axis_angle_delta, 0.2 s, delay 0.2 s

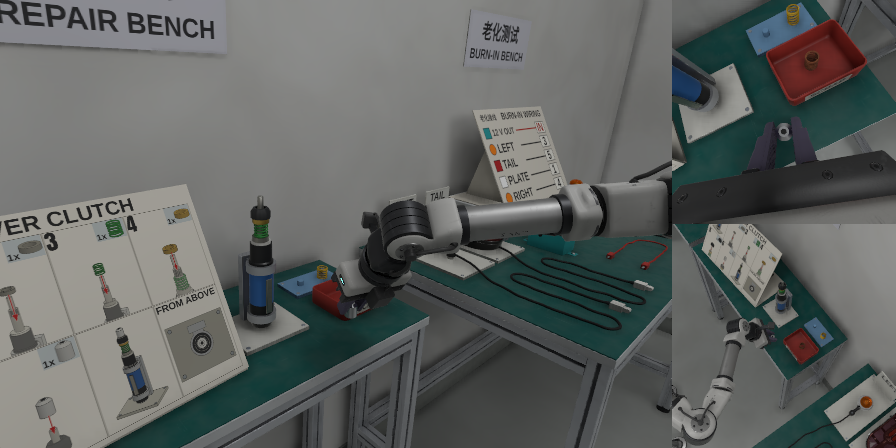R 770 24 814, 59 3 -81, 5 -100 0, 20. Camera 155 354 1204, 85 -41 -33, -42 -91 4

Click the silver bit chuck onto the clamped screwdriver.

position: 0.6 1.0 9.6; rotation: -0.01 -0.02 1.00 3.6; gripper: 0.0
